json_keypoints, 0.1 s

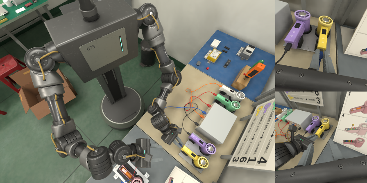R 629 -33 221, 45 67 -59, 83 -55 1, 43. L 665 116 65, 79 23 -57, 28 -96 0, 11. Base. Camera 593 -111 894, -39 22 -89, 54 84 -2
{"right": {"points": [575.2, -113.2, 292.0, 602.8, -15.1, 221.2, 655.5, -50.0, 221.6]}, "left": {"points": [570.8, 88.5, 133.5, 669.5, 100.9, 64.7, 660.8, 130.8, 64.6]}, "base": [0.0, 0.0, 0.000]}

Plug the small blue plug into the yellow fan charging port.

{"right": {"points": [576.7, -112.8, 291.1, 604.2, -14.7, 220.2, 656.9, -49.6, 220.5]}, "left": {"points": [579.9, 91.8, 132.7, 677.5, 109.7, 64.5, 671.9, 128.9, 64.4]}, "base": [-0.1, 0.0, 0.000]}
